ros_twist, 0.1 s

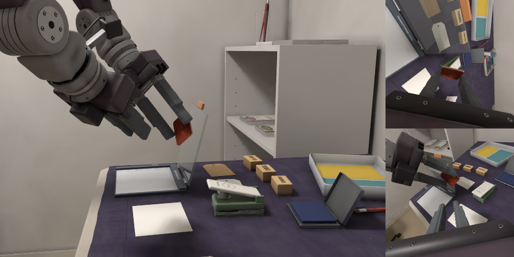R 448 32 166, 44 67 -60, 79 -61 -10, 20. L 525 124 153, 56 -34 -75, 57 -50 65, 44. Camera 454 -614 297, 14 97 -20, 99 -14 -1

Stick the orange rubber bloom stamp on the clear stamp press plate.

right_twist: {linear: {x: -0.052, y: 0.219, z: -0.159}, angular: {x: -0.19, y: -0.08, z: 0.44}}
right_gripper: {position: 0.020}
left_twist: {linear: {x: -0.037, y: 0.159, z: -0.048}, angular: {x: 0.88, y: -0.09, z: -0.98}}
left_gripper: {position: 0.034}
